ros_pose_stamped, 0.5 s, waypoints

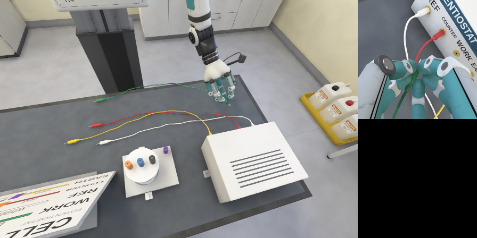R 523 443 949, 68 31 -66, 21 -95 -23, 15, tips 0 -15 146, 14 -4 147, 9 12 146, -8 14 147, -15 -6 147. Base. Camera 853 133 1444, -48 18 -86, 25 97 6
pose: {position: {x: 0.5233, y: 0.4428, z: 0.9487}, orientation: {x: -0.910, y: -0.050, z: -0.383, w: 0.150}}
gripper: {position: 0.0148}
thumb: {thumb_x: 0.0000, thumb_y: -0.0150, thumb_z: 0.1464}
index: {index_x: 0.0136, index_y: -0.0045, index_z: 0.1466}
middle: {middle_x: 0.0087, middle_y: 0.0120, middle_z: 0.1464}
ring: {ring_x: -0.0084, ring_y: 0.0139, ring_z: 0.1472}
little: {little_x: -0.0146, little_y: -0.0062, little_z: 0.1472}
base: {forward: 0.0000, left: 0.0000, turn_left: 0.000}

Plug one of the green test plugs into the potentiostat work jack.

pose: {position: {x: 0.5974, y: 0.4095, z: 0.9182}, orientation: {x: -0.896, y: 0.115, z: -0.424, w: 0.072}}
gripper: {position: 0.0106}
thumb: {thumb_x: 0.0000, thumb_y: -0.0147, thumb_z: 0.1462}
index: {index_x: 0.0139, index_y: -0.0046, index_z: 0.1467}
middle: {middle_x: 0.0086, middle_y: 0.0120, middle_z: 0.1464}
ring: {ring_x: -0.0109, ring_y: -0.0007, ring_z: 0.1417}
little: {little_x: -0.0087, little_y: 0.0063, little_z: 0.1412}
